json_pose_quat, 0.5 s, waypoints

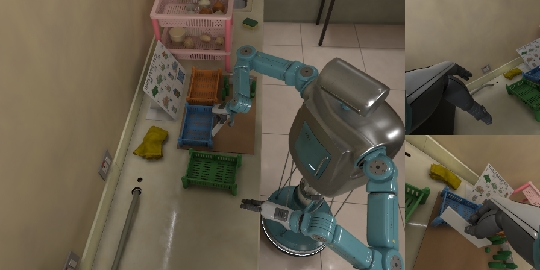R 405 -342 186, -2 -5 -100, 56 -83 3, 0, tips 15 38 124, 20 52 126, 4 52 125. L 482 202 394, 18 -51 -84, -79 44 -44, 96, tips 15 12 123, 21 -106 124, 4 -106 125. Base. Camera 749 546 1418, -16 -56 -81, -93 35 -6
{"right": {"position": [0.405, -0.342, 0.186], "rotation": [0.020, 0.956, 0.291, -0.019], "gripper": 0.000, "thumb": [0.015, 0.038, 0.124], "index": [0.020, 0.052, 0.126], "middle": [0.004, 0.052, 0.125]}, "left": {"position": [0.482, 0.202, 0.394], "rotation": [0.042, 0.451, -0.847, 0.280], "gripper": 0.096, "thumb": [0.015, 0.012, 0.123], "index": [0.021, -0.106, 0.124], "middle": [0.004, -0.106, 0.125]}, "base": [0.000, 0.000, 0.000]}

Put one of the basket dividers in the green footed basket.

{"right": {"position": [0.511, -0.186, 0.157], "rotation": [0.031, 0.879, 0.475, -0.016], "thumb": [0.016, 0.050, 0.120], "index": [0.020, 0.044, 0.123], "middle": [0.004, 0.049, 0.124]}, "left": {"position": [0.481, 0.202, 0.395], "rotation": [0.042, 0.450, -0.847, 0.280]}}
